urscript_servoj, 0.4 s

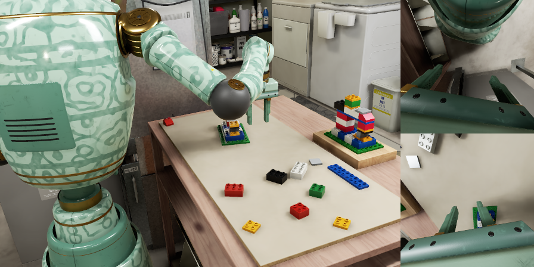R joints -48 40 63 125 111 -125 17, 175 -541 873, 1 1 -100, -27 96 0, 44. L joints -1 4 -46 107 37 -121 87, 244 32 662, 0 0 -100, 0 100 0, 110. Torso joints 293. Base. Camera -903 -473 1321, 91 10 -41, 7 -99 -8
servoj([-0.8298, 0.6936, 1.0967, 2.1869, 1.9395, -2.1748, 0.2922]) # right
rq_move(154) # right
servoj([-0.0096, 0.0653, -0.8094, 1.8683, 0.6456, -2.1105, 1.5210]) # left
rq_move(0) # left
set_torso([0.293])
set_base([0.000, 0.000, 0.0000])

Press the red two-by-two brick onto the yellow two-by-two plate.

servoj([-0.8050, 0.4307, 1.2551, 2.0923, 1.8949, -2.2597, -0.1338]) # right
servoj([-0.0094, 0.0659, -0.8100, 1.8673, 0.6448, -2.1086, 1.5207]) # left
set_base([0.000, 0.000, -0.0001])
